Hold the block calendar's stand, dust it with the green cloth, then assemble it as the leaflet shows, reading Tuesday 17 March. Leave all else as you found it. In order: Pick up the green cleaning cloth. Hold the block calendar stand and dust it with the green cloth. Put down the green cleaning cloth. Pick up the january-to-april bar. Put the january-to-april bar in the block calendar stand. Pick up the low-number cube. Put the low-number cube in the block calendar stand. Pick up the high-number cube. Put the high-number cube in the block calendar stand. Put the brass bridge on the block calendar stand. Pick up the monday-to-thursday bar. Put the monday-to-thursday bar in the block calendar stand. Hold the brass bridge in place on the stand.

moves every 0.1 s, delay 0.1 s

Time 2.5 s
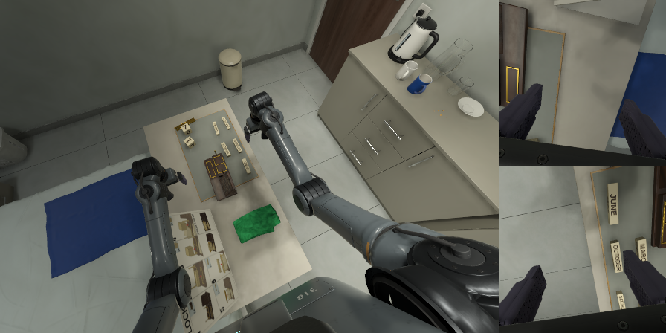C569 R511684359500600500409500458094e549636278 L419690299500600500409500458094e448645214

hold
R500497500 L500497500
R500490500e500491500 L500490500e500491500
R500482500e500482500 L500483500e500482500
R500479501e500478500 L500480501e500478500
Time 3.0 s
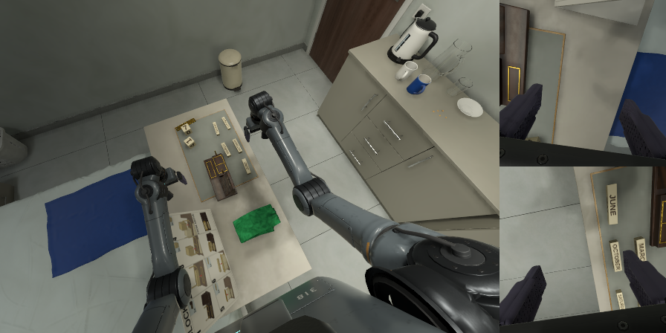C569 R508678361500600500409500458094e548633280 L417685300500600500409500458094e446642215

R500483500e500481500 L500483500e500480500
R500490500e500487500 L500489500e500487500
hold
hold
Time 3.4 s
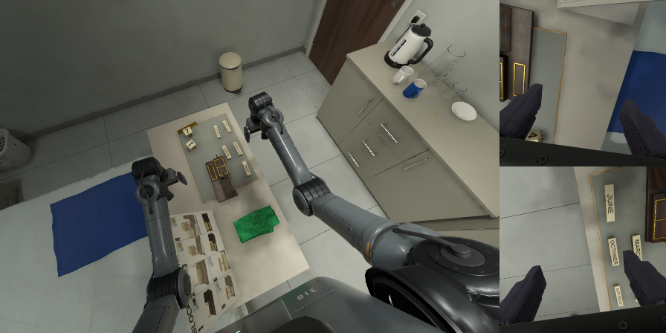C569 R510684359500600500409500459094e548637278 L418691300500600500409500459094e446646214

hold
hold
hold
B502501498
B509503492
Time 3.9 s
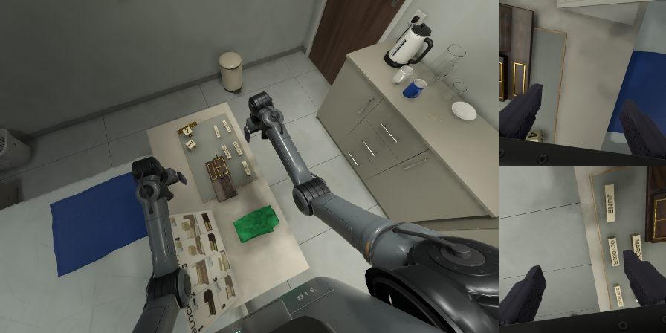C569 R510684359500600500409500459094e548637278 L418691300500600500409500459094e446646214

B519505484
L499499502 B530508476
B539511469
B546512462
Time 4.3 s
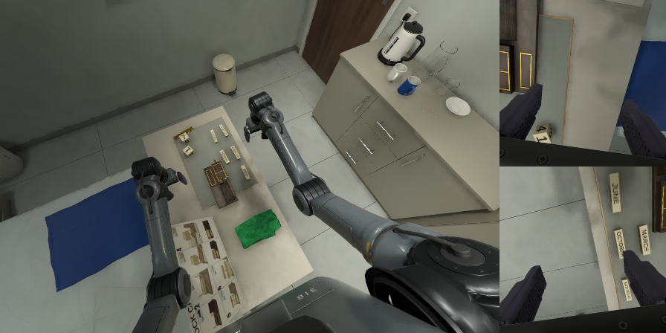C569 R512685360500600500408500461094e549637277 L419691302500600500408500461094e446646216

B552513457
B558515452
B562516449
B564516448
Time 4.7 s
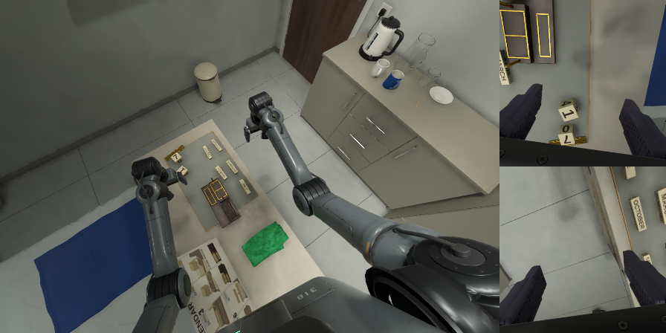C569 R510687366500600500408500460094e548639282 L417694307500600500408500460094e447648217

B565516447
B563516448
B560515451
B555514454
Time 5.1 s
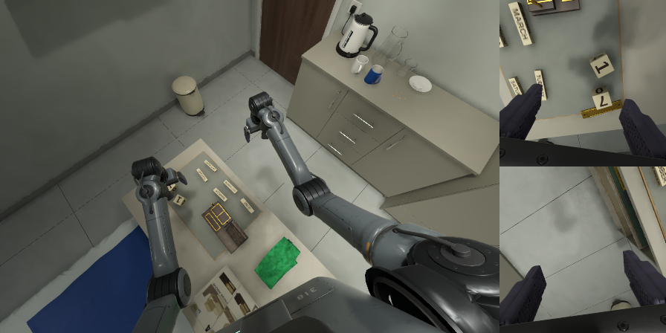C568 R510683364500600500408500461094e547636280 L417690306500600500408500461094e446645216

B549513459
B542511465
B534509472
B525507479
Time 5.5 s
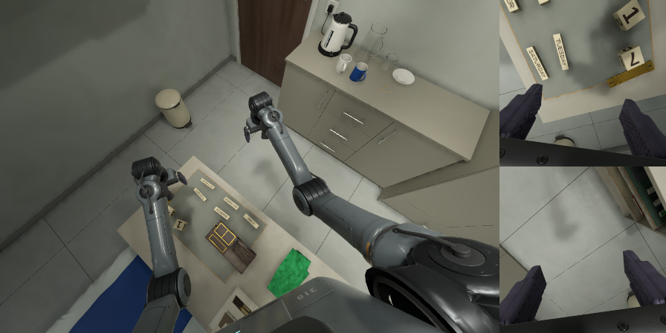C569 R508684364500600500407500462094e544636281 L414690308500600500407500462094e440645221

B515504487
B506502495
hold
hold
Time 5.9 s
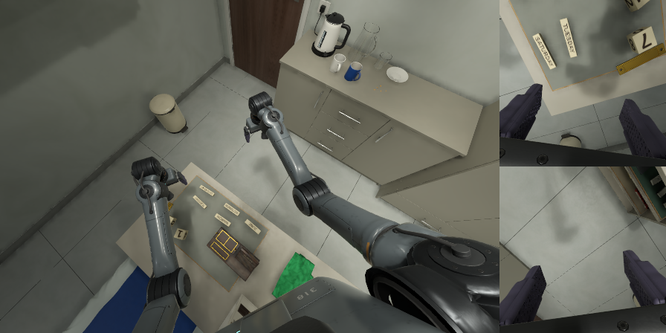C569 R513682359500600500409500459094e551635278 L421689300500600500409500459094e449644214

hold
hold
R497502497500495500500 L499500506504499501500
R493505493500489499500 L500500510508499502500
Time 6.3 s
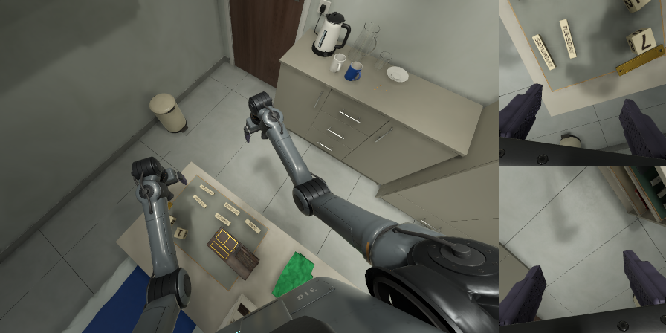C569 R513682359500600500409500458094e551635278 L421689300500600501409500459094e449644214

R487509488500481499500 L512502502508505502500
R483511485501474499500 L526505490507513502500
R482513482501471499500 L539508476505520501500
R481513482500471499500 L546510467502524500500
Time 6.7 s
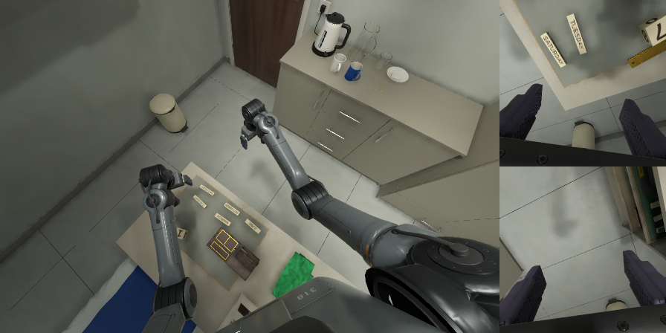C569 R507686354502600501427502432094e550636275 L428690299498599512404502471094e453646208

R480512483500471498500 L550510464500526499500
R481512483501470498500 L549510465500527499500
R481512483501470499500 L549510464501527499500
R481513483500471499500 L549510463500526499500
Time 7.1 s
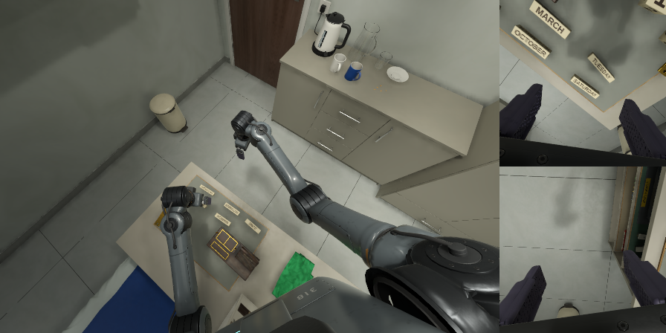C569 R498692346503600503465504406094e549637273 L450694283504599513401502511094e464650190

R480512483500471499500 L549509464500526499500
R480511484501471499500 L549509465501526499500
R481512484501471499500 L549510464501526499500
R482512484500472499500 L549510463500526500500
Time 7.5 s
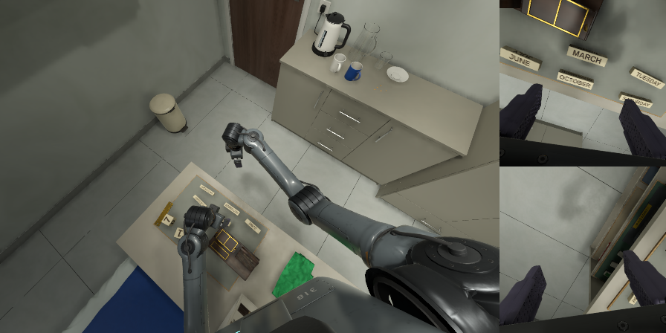C569 R489697339504600506509505401094e548637272 L472698267510599512413503549094e471649173

R481511484500472499500 L548510464500526500500
R480512483501471499500 L547511466500526499500
R481513483501471499500 L547513465500525499500
R481512484500471499500 L547515465501525499500
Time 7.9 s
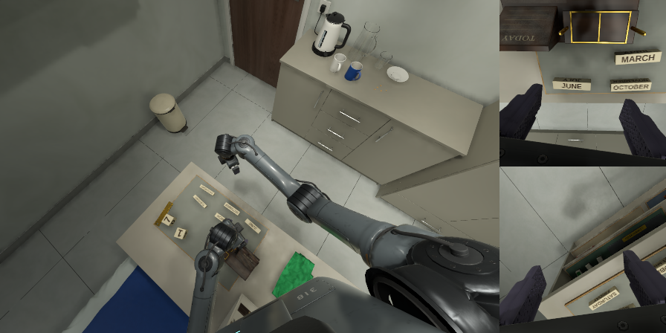C569 R481703331503600508551505414094e547636273 L493703251514599508438503579094e467647161

R480512484500471499500 L546516465501526499500
R479512483500470499500 L547516465500526499500
R481512483501470498500 L549516464500526499500
R481512483501471499500 L548517464500526499500
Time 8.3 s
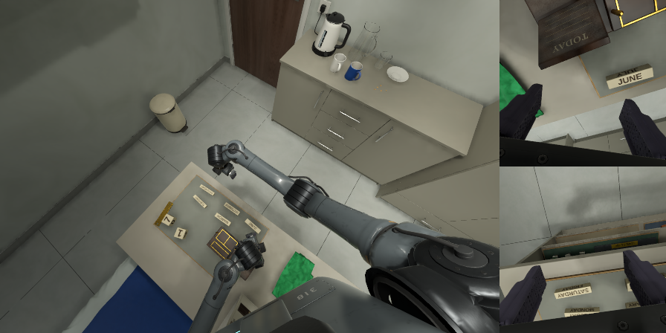C569 R472708324501600509584504446094e544633276 L514710235516599502474502596094e456647160

R481512483500471499500 L546517464500525499500
R481511484500473499500 L547516465501525499500
R485508488500479499500 L547516466501526499500
R491506492500486499500 L547517465500526500500
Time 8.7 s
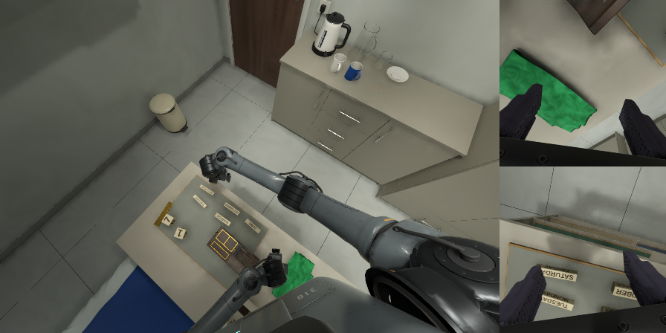C569 R464713317499599510599502485094e539629279 L535717219517598497513501599094e451649171

R496503496500493500500 L547516466500526500500
L544515468500524499500
L534512475500519499500
L523508483501513499500
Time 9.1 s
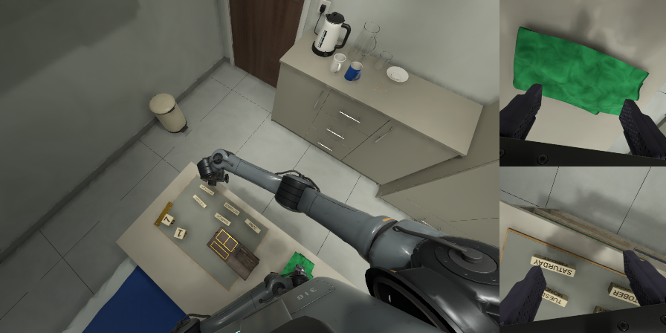C569 R462715315499599510600502494094e536628279 L554724204515598491548501588094e462650182

L511504493500506500500
L503501499
L500499501500500500500
hold
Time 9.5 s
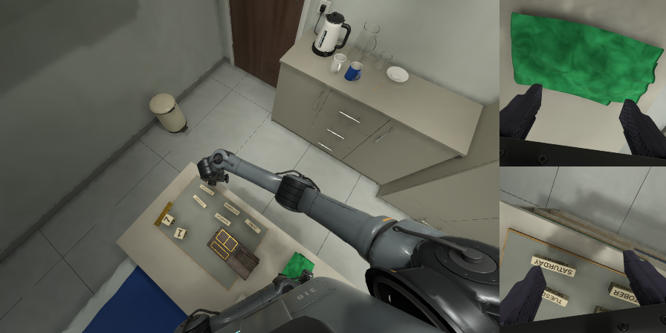C569 R462714315499599510600502494094e536628279 L559725201514598490556500583094e467650185

L500501501
L499507500
L498515500
L495525501
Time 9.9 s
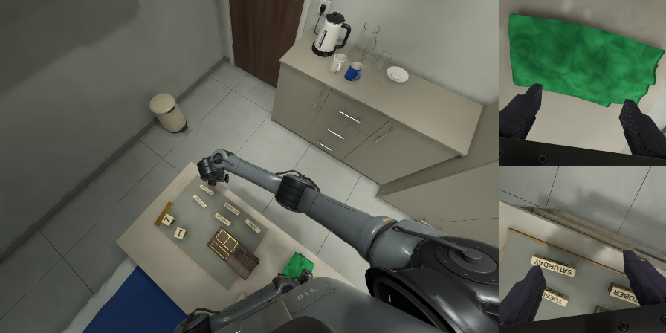C569 R462714315499599510600502494094e536628279 L558727201514598490556500583094e467650185

L495531502
L496529501
L498522501
L499514500
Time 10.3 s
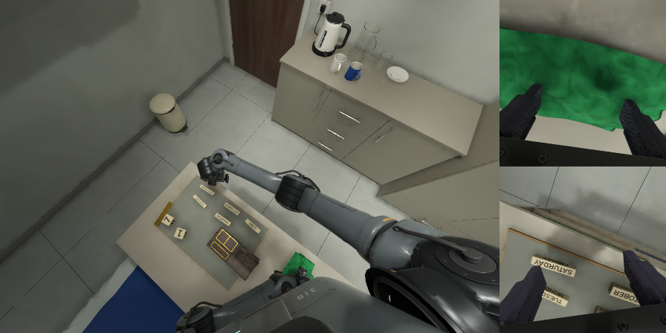C569 R462714315499599510600502494094e536628279 L556740201514598490556500583094e468649189

L500508500
L500504500
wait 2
L499501500500500500490
L499501500500500500490
L499501500500500500490
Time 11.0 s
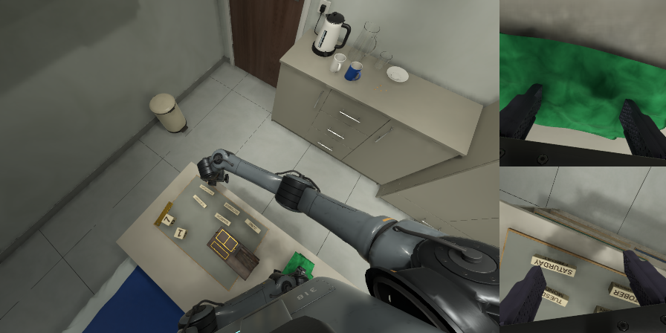C569 R462715315499599510600502494094e536628279 L557743202515598490556500583094e470649190

hold
hold
L499501499500500500490
L499501499500500500490
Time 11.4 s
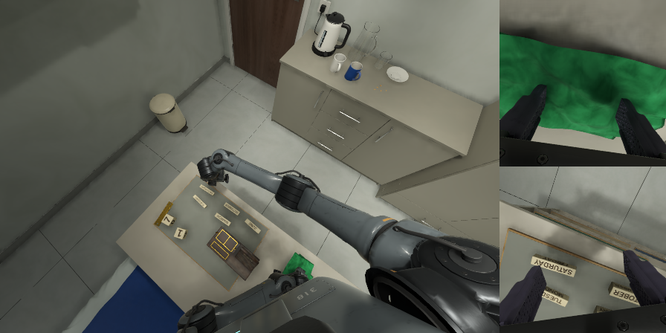C569 R462714315499599510600502494094e536628279 L557742202515598490556500583084e469649190

L499501500500500500490
hold
L500501500500500500490
L499502500500500500490
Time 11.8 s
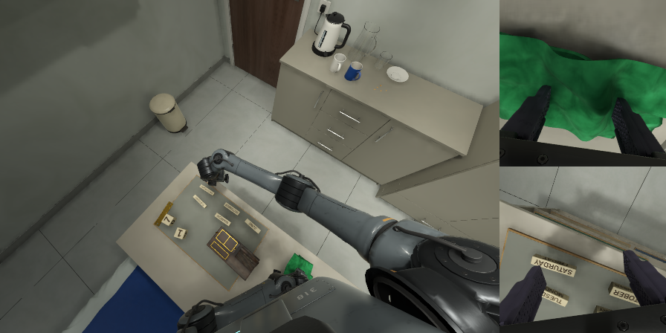C569 R462714315499599510600502494094e536628279 L557742202515598490556499583068e469649190

L499501499500500500490
L499501499500500501490
L499501500500500501490
hold
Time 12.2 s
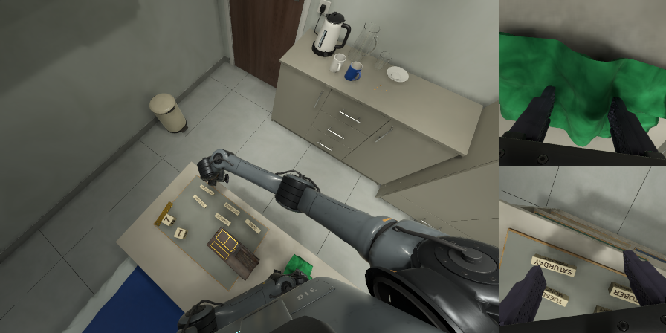C569 R462714315499599510600502494094e536628279 L557742202515598491556500583065e469649190

hold
hold
L500502499500500500490
L500501499500500500490
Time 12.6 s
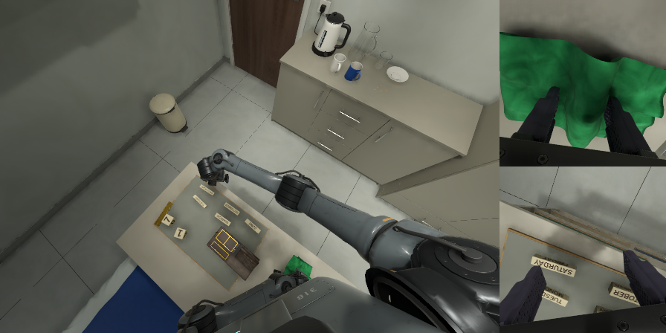C569 R462714315499599510600502494094e536628279 L557742202515598491556500583049e469649190

L499501500499500500490
L499501500499500500490
L500501500500500500490
hold
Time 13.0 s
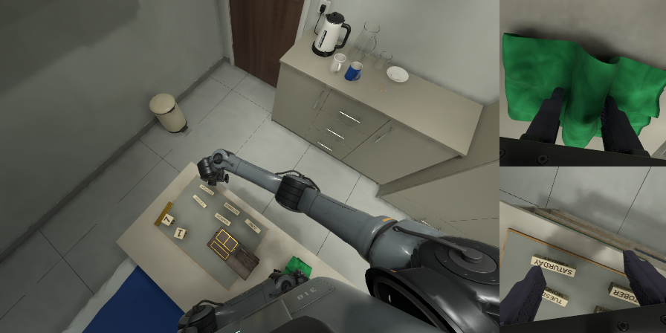C569 R462714315499599510600502494094e536628279 L557742202515598490556500583046e470649190

L499501499500500500490
L499501499500500500490
L499501500500500500490
L499501500500500500490
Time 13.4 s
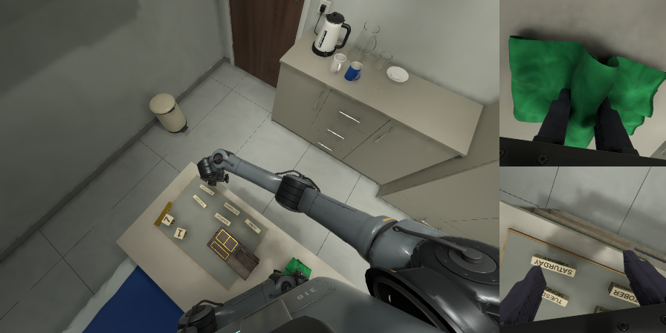C569 R462714315498599510600502494094e536628279 L557742201515598490556500583028e469649190

L499502500500500500490
L499502500500500501490
L499502500500500501490
L499502499500499500490
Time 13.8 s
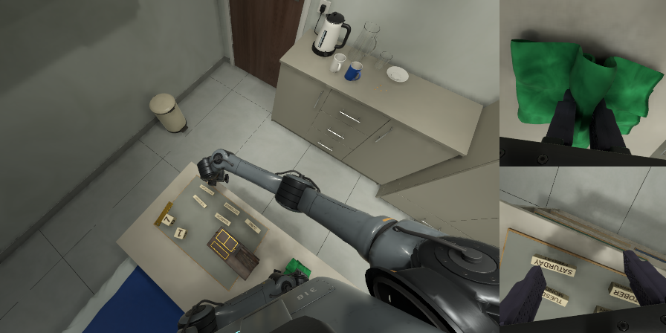C569 R462715315499599510600502494094e536628279 L557742202515598490556500583021e470649190

L499502499500499500490
L499498500500500500490
L499491500
L499480499
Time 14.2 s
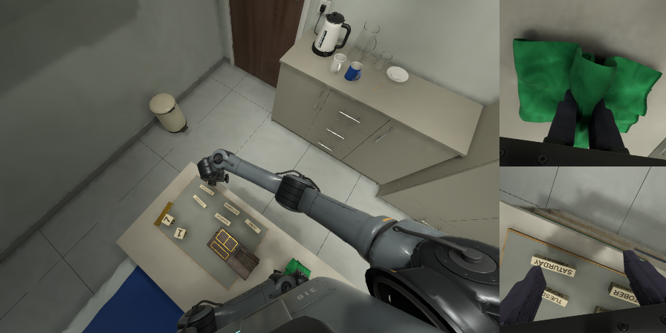C569 R462715315499599510600502494094e536628279 L557741202515598491556500583019e469649190

L500468499
L500461500
L499459500
R500500499 L491463501500495500500
